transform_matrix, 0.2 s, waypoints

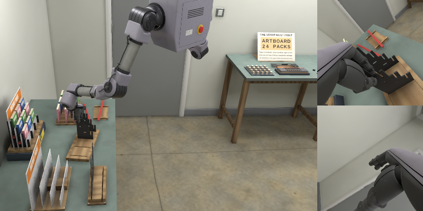R 537 -354 622, 55 -21 -80, 83 24 51, 96, tips 15 -12 123, 26 105 124, 5 106 125, -16 106 122, -40 102 103. L 408 352 157, 3 -4 -100, -64 77 -5, 0, tips 15 -39 124, 21 -53 125, 5 -53 125, -11 -48 122, -28 -49 109. Base. Camera -964 1237 1189, 57 -66 -50, -73 -68 6
right matrix: -0.085 0.828 0.554 0.537 0.947 0.240 -0.213 -0.354 -0.309 0.507 -0.805 0.622; gripper: 0.096; thumb: 0.015 -0.012 0.123; index: 0.026 0.105 0.124; middle: 0.005 0.106 0.125; ring: -0.016 0.106 0.122; little: -0.040 0.102 0.103
left matrix: -0.768 -0.640 0.027 0.408 -0.641 0.767 -0.038 0.352 0.003 -0.046 -0.999 0.157; gripper: 0.000; thumb: 0.015 -0.039 0.124; index: 0.021 -0.053 0.125; middle: 0.005 -0.053 0.125; ring: -0.011 -0.048 0.122; little: -0.028 -0.049 0.109
base: 0.000 0.000 0.000

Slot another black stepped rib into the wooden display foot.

right matrix: -0.084 0.832 0.549 0.537 0.949 0.234 -0.210 -0.354 -0.304 0.503 -0.809 0.622
left matrix: -0.773 -0.633 0.027 0.409 -0.634 0.773 -0.038 0.352 0.003 -0.046 -0.999 0.148; thumb: 0.016 -0.048 0.121; index: 0.020 -0.047 0.123; middle: 0.005 -0.050 0.123; little: -0.029 -0.050 0.109
base: 0.000 0.000 -0.001
